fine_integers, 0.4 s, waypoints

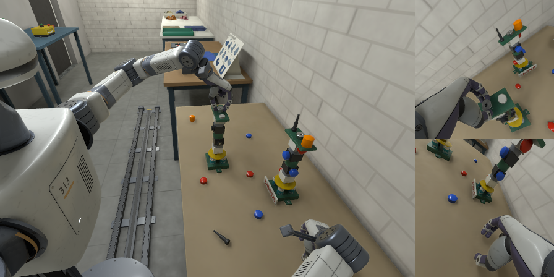R 705 -99 47, 0 0 -100, 50 86 0, 44, tips 15 17 124, 24 76 125, 6 76 126, -10 40 66, -22 39 60. L 531 349 285, 0 -1 -100, -100 -5 0, 19, tips 14 -29 124, 24 -62 125, 6 -64 125, -10 -43 55, -22 -41 51. Base. Camera 354 -366 669, 15 80 -59, 99 -16 3
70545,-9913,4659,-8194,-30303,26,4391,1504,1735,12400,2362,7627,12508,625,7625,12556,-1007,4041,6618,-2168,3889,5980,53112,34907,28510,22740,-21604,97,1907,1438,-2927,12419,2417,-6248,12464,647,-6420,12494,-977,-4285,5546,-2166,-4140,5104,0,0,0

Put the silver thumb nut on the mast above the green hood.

70529,-9903,4689,-8194,-30307,24,4372,1517,1712,12402,2358,7593,12516,622,7640,12561,-1008,4042,6627,-2147,3890,5987,53170,35039,29138,25706,-18087,120,435,1540,-5016,11733,2245,-5397,12232,593,-5430,12122,-993,-4268,5540,-2104,-4092,5157,6,70,8
